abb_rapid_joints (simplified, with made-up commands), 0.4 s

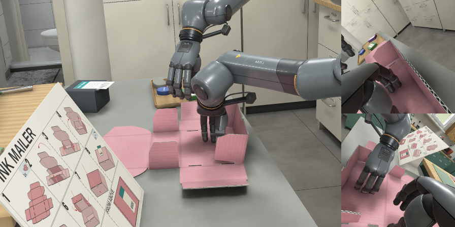R joints 31 64 -55 119 63 -43 -6, 497 -127 898, 3 0 -100, 47 88 1, 36, tips 17 20 124, 26 73 124, 6 73 125, -15 74 121. L joints 28 36 -56 101 68 -57 -45, 440 11 798, 1 0 -100, 8 100 0, 52, tips 17 -15 123, 27 -84 124, 6 -84 124, -16 -85 121. Torso joints 726. Base. Camera 586 1177 1321, -2 -94 -35, -100 5 -7
T_ROB_R: MoveAbsJ [31.1,64.3,-55.1,118.9,63.2,-43.1,-6.1], v10, fine, tool0;
T_ROB_R: g_MoveTo 36.2;
T_ROB_R: Set_thumb [16.6,20.2,123.8];
T_ROB_R: Set_index [25.9,73.0,124.5];
T_ROB_R: Set_middle [5.6,72.8,124.7];
T_ROB_R: Set_ring [-15.0,73.5,121.1];
T_ROB_L: MoveAbsJ [28.1,36.5,-56.3,101.4,68.3,-56.9,-44.5], v10, fine, tool0;
T_ROB_L: g_MoveTo 52.3;
T_ROB_L: Set_thumb [16.8,-15.4,122.8];
T_ROB_L: Set_index [27.0,-84.2,124.5];
T_ROB_L: Set_middle [5.6,-84.2,124.1];
T_ROB_L: Set_ring [-16.0,-84.7,120.7];
Set_torso [726.1];
Set_base [0.0,0.0,0.0];

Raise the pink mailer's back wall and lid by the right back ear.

T_ROB_R: MoveAbsJ [40.6,58.4,-57.1,103.9,84.1,-45.3,-44.0], v150, fine, tool0;
T_ROB_R: g_MoveTo 36.1;
T_ROB_R: Set_thumb [16.6,19.9,123.9];
T_ROB_R: Set_index [25.7,73.6,124.8];
T_ROB_R: Set_middle [5.6,72.2,125.1];
T_ROB_R: Set_ring [-15.4,73.8,121.1];
T_ROB_L: MoveAbsJ [27.8,36.0,-57.0,99.5,68.0,-56.3,-45.5], v30, fine, tool0;
T_ROB_L: g_MoveTo 58.5;
T_ROB_L: Set_thumb [16.7,-9.5,124.1];
T_ROB_L: Set_index [26.9,-84.7,124.8];
T_ROB_L: Set_middle [5.6,-84.7,125.0];
T_ROB_L: Set_ring [-15.8,-84.8,120.7];
Set_torso [725.2];
